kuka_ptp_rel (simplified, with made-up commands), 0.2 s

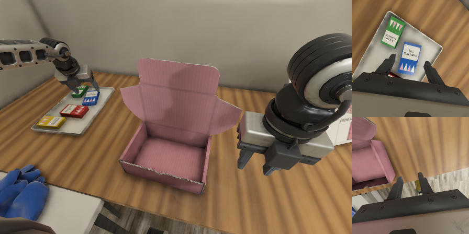R joints 122 35 -111 131 -71 72 -90, 295 -103 148, 0 0 -100, -3 -100 0, 40. L joints 101 61 -120 63 -86 56 -151, 549 533 61, 31 15 -94, 44 -90 0, 76. Torso joints 335. Base. Head 14 45. Camera 119 20 431, 69 17 -71, 24 -97 0

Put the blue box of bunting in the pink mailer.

L: PTP_REL {A1 -1.75, A2 -0.12, A3 0.07, A4 -0.25, A5 0.12, A6 -1.72, A7 -0.37}
SET_base({forward 0.3, left 0.0, turn_left 0.00})
